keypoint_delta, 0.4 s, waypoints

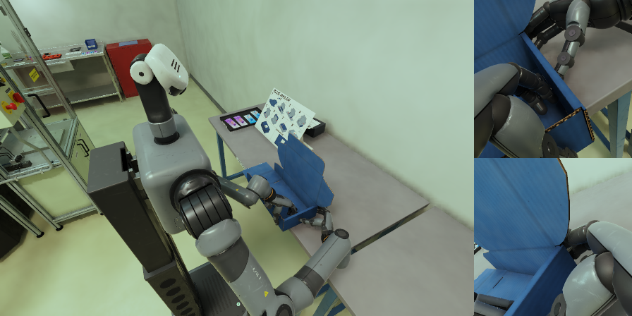R 272 799 567, -60 35 72, 76 -5 65, 87, tips 12 -3 123, 29 101 124, 6 99 124, -17 95 121. L 168 828 553, 6 96 -29, -96 -3 -29, 60, tips 19 -11 124, 27 -89 125, 6 -85 125, -16 -85 121. Base. Camera 1737, -3 64 77, 100 5 0

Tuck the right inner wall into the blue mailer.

R502483491516471529483493487t506513502i499489502m500495500r500499501 L506510501511500504483500493t497492500i500497499m500500500r500500500
